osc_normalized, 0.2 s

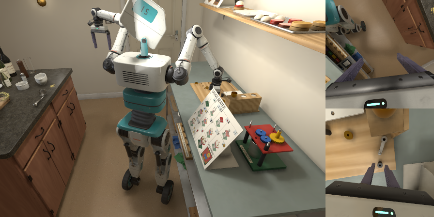R 286 -443 63, 0 0 -100, -98 -19 0, 36. L 329 501 384, 0 0 -100, 0 100 0, 128. Base. Camera -961 -508 835, 77 29 -56, 35 -94 -1

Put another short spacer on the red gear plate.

[-0.004, -0.003, -0.045, 0.000, 0.000, 0.000, 0.44, 0.000, 0.000, 0.000, 0.000, 0.000, 0.000, -1.00, 0.000, 0.000, 0.000]
